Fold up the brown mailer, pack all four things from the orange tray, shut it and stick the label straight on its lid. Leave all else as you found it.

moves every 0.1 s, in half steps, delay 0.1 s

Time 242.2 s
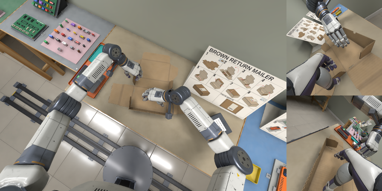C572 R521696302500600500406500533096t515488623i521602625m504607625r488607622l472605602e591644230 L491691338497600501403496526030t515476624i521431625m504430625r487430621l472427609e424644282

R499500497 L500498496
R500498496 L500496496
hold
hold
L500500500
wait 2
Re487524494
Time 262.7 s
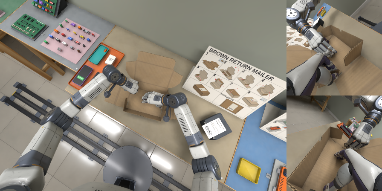C572 R520710302497600503406497533096t515490623i521606624m504601626r488607622l472605602e575666221 L488704321497598519408490538000t514462624i521449626m505451625r488454621l472451610e411658270

Rt499502500m501499502
Rm501500501
hold
Rt499503501m501501501
Rm501502501 Lt507465481i498528484r499500500
Rm501503501
Rt500502501
Rt500501500m500504501
Rm500505501
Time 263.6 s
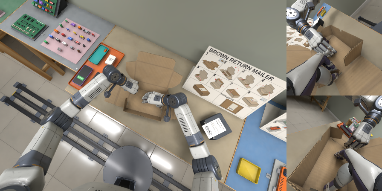C572 R521710302498600503406497533096t515492623i521606624m505603626r488607622l472605602e575666221 L488704321497598518408490538000t515462624i520449626m504451625r487454621l472451610e411658270

hold
Rm500506500
Rm500507500
hold
Rm500508500
hold
Rm500509500
Rt501500500 Lm501505498r501501500
Rm500510499
Rm500511499
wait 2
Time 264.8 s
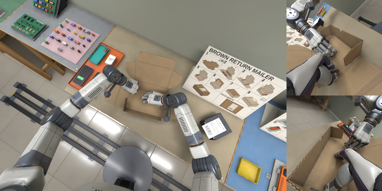C572 R521710302499600502406498533096t515492623i521606624m504609625r488607622l472605602e575666221 L488704321497598518408490538000t515462624i520449626m505451625r488454622l472451610e411658270

Rm499503500
Rm499502500
Rm499501500
Rt502501500m499500500
Rm499499501
Rm499498502
Rm499497502 Lt507464481m500504499
Rm500496502
Rt503501501m500495502
Rm500494502
Rm499494502
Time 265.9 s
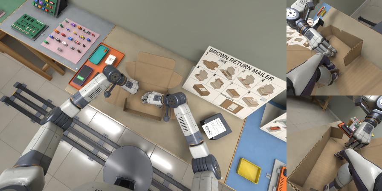C572 R521710302499600502405498533096t515490623i521606624m504610625r488607622l472605602e575666221 L488704321497598518408490538000t515461624i520449626m505451626r488454622l472451610e411658270

Rm499493502
Lt507465481m500505498
Rm500492502
hold
Rm500491503
hold
Rm500490503
hold
Rm500489502
hold
Rm500488502
Rm500488503
hold
Rm500487503
hold
Rm500486503
hold
hold
Rm500485502
hold
Rm500484502
hold
hold
Rm500484503
Rt503503501m500483503
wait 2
Rm500483502
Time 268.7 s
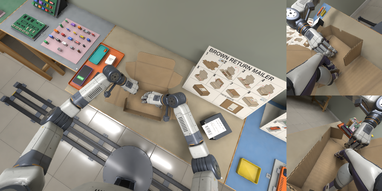C572 R520710302498600502405497532096t515488623i521606624m504608625r488607622l472605602e574666221 L488704321497598518408490538000t515461624i520449626m505451626r488454622l472451610e411658270

Rm500483502
hold
Rm500483502
Rm501482502
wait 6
Rm500481502
Lt508465482
Lt508468484i498526486
L496516498500498500500t507473488i498523488m499503499r500499500
Rm501483503 L493514496503496499500t506477491i498520490m499501500
L491512496503494499500t506480492i498518491
Rm500486503 L494510495502494501500t505482493i498516493m501500500
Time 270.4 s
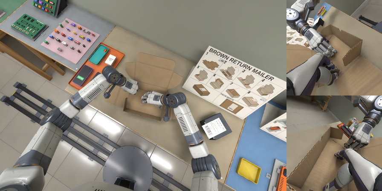C572 R520710302497600502405497532096t516488623i521606624m504603625r488607622l472605602e574666221 L488705321498598520407490537000t516462624i521449626m504450626r488453622l472451610e409659269

L496512494496494503500t505483494i498514494
Rm499488502 L498514495491498505500t506484494i498513494
Rt502503500m499489502 L498516495489500504500m499501499
Rm498490502 L500514496492500503500t506484494i495511495
Lt506485495
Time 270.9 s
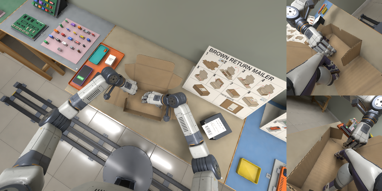C572 R520710302497600503405496532096t516489623i521606624m505603626r488607622l472605602e575666221 L487706321496598519406490534000t516463624i523450625m504450626r487452622l472451610e408660268

Rt503503501m498491502 L499510497
Rt502504501
Rm498492502 L498510499t505485495i500511495
hold
Rm498493502
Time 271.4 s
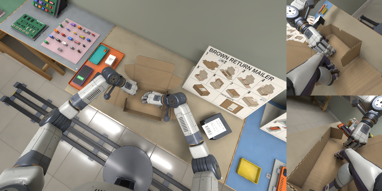C572 R520710302497600502405497532096t515489622i521606624m504603626r488607622l472605602e575666221 L487706320496598518406490534000t516463624i521450625m503450626r487452622l472451610e409660268

Rm498494502
hold
Rm498495502
hold
Rm498496502
hold
Rm498497502
hold
hold
Rm497498502
hold
hold
Rm497499502
hold
hold
Rm497500501
Lm501502500
hold
Rm497500501
Rm497501501
hold
hold
Rm497501501
Rm497502501
Rt503502501
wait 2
Rt503502500
Rm497503501 Lt504485495i498510496m500502499r499495501
Li498507497r500497500
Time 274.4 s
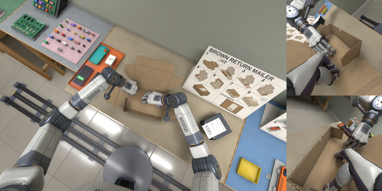C572 R521710302498600502405497532096t516491623i521606624m504605625r488607622l472605602e575666221 L487706320496598518406490534000t516463624i522450625m504450626r487452622l472451610e409660268

Lr500495501
Lr500494502
Lt505486496i500509497r500494502
Rm496503500 Lr500493502
Lr500493502
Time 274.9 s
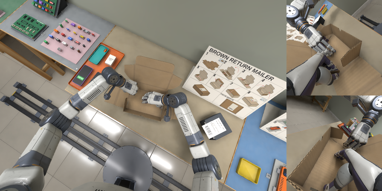C572 R521710302498600502405497532096t516491622i521606624m504606625r488607622l472605602e575666221 L487706320496598518406490534000t516463624i521449626m504449626r487443624l472451610e409660268

Lt504487495r500493502
Li499507497r500493502
Lr500493501
hold
hold
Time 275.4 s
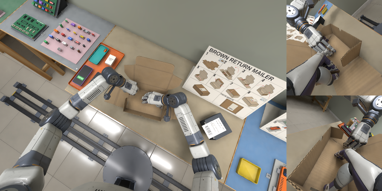C572 R521710302498600502405498532096t515491622i521606624m504606625r488607622l472605602e575666221 L487706320496598518406490534000t516463624i522449626m504449626r487431627l472451610e409660268

hold
Rm497503501
R501516498496502496500t501510503i500492501m499490501r500491500l500493504 Lr498483501
R501482498496498496500t500509502m500488500r500488500l501491505
R498444499497496496500i500493501r500490500 Lr498483500
R497414501499494497500i500495500m501495500 Lr498484498
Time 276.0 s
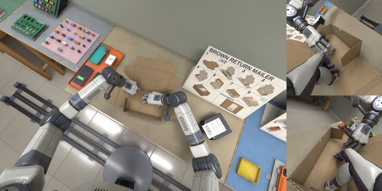C572 R521708301499600500405499530084t516499624i521598625m504597625r488597622l472597606e575666222 L487706320496598517406490534000t516462624i522449626m504450626r485414628l472451610e409660268

R502410496500496500500t500510501i500493501m500498501l500498501 L498508499500500504500r498485497
R514414494503506504500t499500500i500499500m500499500 L500510500503500513500r499489497
R529430487504516506500i500500499m500499500 L503514499505498521500
R540456482505526509500 L504514500506498523500
R546472478505532512500 L504516502505500521500
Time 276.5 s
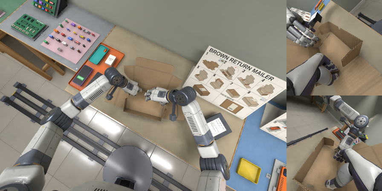C572 R524686299497600503407496536077t515501625i521593625m504594625r488594622l472595607e581660223 L487707320487597520408481533000t517463624i522448626m504450626r483396625l472451610e410659269

R548482479507534512500 L501520503503500513500
R547484481507536512500i500500501 L498524504
R547484481508536511500 L495526502
R546484483508534511500 L494530504r499498500
R548486484506534510500 Lr499497500
